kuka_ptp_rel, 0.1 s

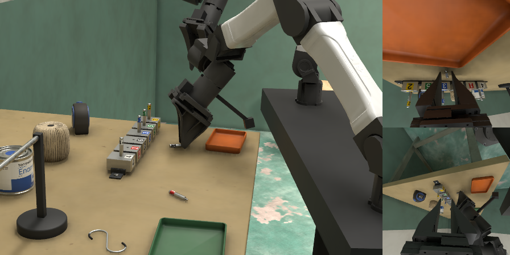R joints -14 -6 121 48 54 -64, 356 -305 142, 37 51 -78, -82 57 -1, 24. L joints 58 50 74 39 125 62, 384 -96 13, 61 10 -78, -16 99 0, 24. Camera 419 1121 461, -4 -95 -32, -100 2 4

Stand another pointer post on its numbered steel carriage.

L: PTP_REL {A1 0.01, A2 0.05, A3 -0.10, A4 0.19, A5 0.10, A6 -0.03}
L: GRIP(0.0)
